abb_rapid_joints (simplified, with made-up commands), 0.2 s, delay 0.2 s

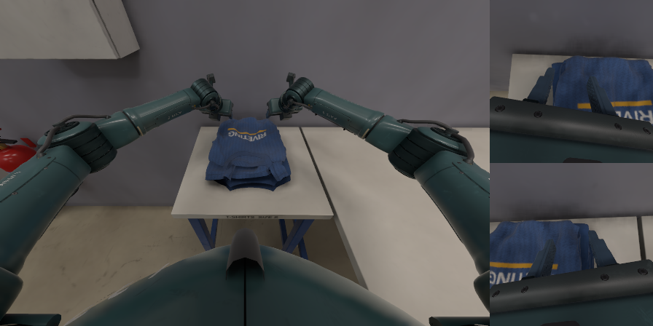R joints 78 24 -76 67 -128 56 37, 717 -124 948, 69 15 -71, 20 -98 -1, 53. L joints 80 19 -80 63 -129 56 40, 720 89 943, 69 -14 -71, -20 -98 -1, 52. Torso joints 358. Base. Head 0 46. Camera 110 0 1287, 70 0 -72, 0 -100 0
T_ROB_R: MoveAbsJ [78.4,24.2,-76.2,67.4,-127.9,55.8,37.0], v10, fine, tool0;
T_ROB_R: g_MoveTo 52.5;
T_ROB_L: MoveAbsJ [80.0,18.7,-79.5,63.3,-128.8,55.5,39.7], v10, fine, tool0;
T_ROB_L: g_MoveTo 51.9;
Set_torso [357.7];
Set_base [0.0,0.0,0.0];
Set_head [0.0,45.8];

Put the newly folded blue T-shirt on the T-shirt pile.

T_ROB_R: MoveAbsJ [78.4,36.1,-76.4,92.3,-130.5,62.3,46.6], v500, fine, tool0;
T_ROB_L: MoveAbsJ [79.8,30.9,-78.9,89.7,-132.2,63.2,49.5], v600, fine, tool0;
Set_torso [359.1];
Set_head [-0.1,45.8];
